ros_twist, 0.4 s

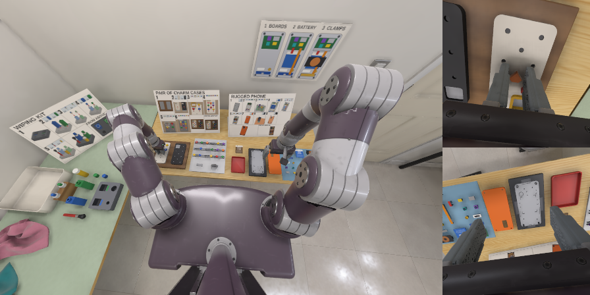R 336 -241 1050, 0 0 -100, 0 100 0, 94. L 428 425 844, 0 1 -100, 2 100 1, 23. Base. Camera 8 5 1709, 48 3 -88, 6 -100 0

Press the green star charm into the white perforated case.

right_twist: {linear: {x: 0.000, y: 0.000, z: 0.000}, angular: {x: 0.00, y: 0.00, z: 0.00}}
right_gripper: {position: 0.094}
left_twist: {linear: {x: 0.032, y: -0.083, z: 0.036}, angular: {x: 0.00, y: 0.00, z: -0.12}}
left_gripper: {position: 0.023}
cmd_vel: {linear: {x: 0.000, y: 0.000}, angular: {z: 0.000}}
